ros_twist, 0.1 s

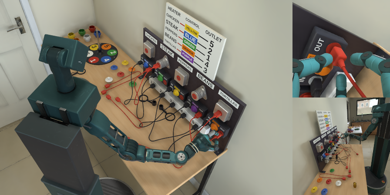R 368 -579 182, 75 -52 -39, -33 22 -92, 34, tips 0 -25 153, 22 13 152, -22 13 152. Base. Camera -464 -472 1308, 64 22 -73, 34 -94 1

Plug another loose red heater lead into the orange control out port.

twist: {linear: {x: 0.000, y: 0.000, z: 0.000}, angular: {x: 0.00, y: 0.00, z: 0.00}}
gripper: {position: 0.024}
thumb: {thumb_x: 0.000, thumb_y: 0.032, thumb_z: 0.007}
index: {index_x: -0.010, index_y: -0.008, index_z: 0.010}
middle: {middle_x: 0.010, middle_y: -0.008, middle_z: 0.010}
cmd_vel: {linear: {x: 0.000, y: 0.000}, angular: {z: 0.00}}
